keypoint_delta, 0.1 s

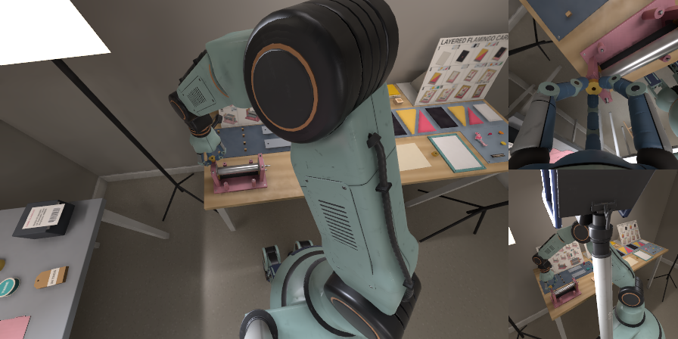R -155 552 347, 0 100 -1, 57 0 -82, 18, tips 0 -16 146, 15 9 146, -15 8 145. Base. Camera 694, 0 88 48, 100 0 0

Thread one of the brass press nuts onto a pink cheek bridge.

R500503500508500488492500512t500511495i484492490m514493492
